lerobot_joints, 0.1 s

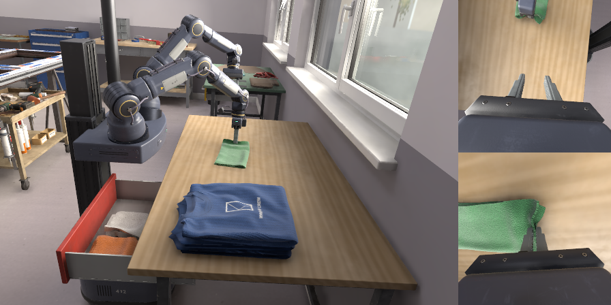R joints -38 81 -6 54 -18 65 -127, 513 120 827, -2 -16 -99, 12 98 -16, 6. L joints 2 38 -46 72 30 84 -137, 486 397 1011, -1 -42 -91, -100 2 0, 40. Torso joints 540. Base. Camera 424 -1348 1421, 4 91 -41, 100 -1 7
{"right_j1.pos": -37.7, "right_j2.pos": 80.5, "right_j3.pos": -6.0, "right_j4.pos": 53.9, "right_j5.pos": -18.2, "right_j6.pos": 65.4, "right_j7.pos": -126.6, "right_grip.pos": 6, "left_j1.pos": 1.9, "left_j2.pos": 38.3, "left_j3.pos": -46.0, "left_j4.pos": 71.6, "left_j5.pos": 29.9, "left_j6.pos": 84.3, "left_j7.pos": -137.1, "left_grip.pos": 37, "t1.pos": 539.8, "forward.pos": 0.0, "left.pos": 0.0, "turn_left.pos": 0.0}

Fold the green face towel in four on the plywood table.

{"right_j1.pos": -37.6, "right_j2.pos": 76.9, "right_j3.pos": -6.4, "right_j4.pos": 58.2, "right_j5.pos": -16.6, "right_j6.pos": 62.3, "right_j7.pos": -127.7, "right_grip.pos": 5, "left_j1.pos": 1.9, "left_j2.pos": 38.3, "left_j3.pos": -46.0, "left_j4.pos": 71.7, "left_j5.pos": 30.0, "left_j6.pos": 84.2, "left_j7.pos": -137.2, "left_grip.pos": 37, "t1.pos": 540.9, "forward.pos": 0.1, "left.pos": 0.0, "turn_left.pos": 0.0}
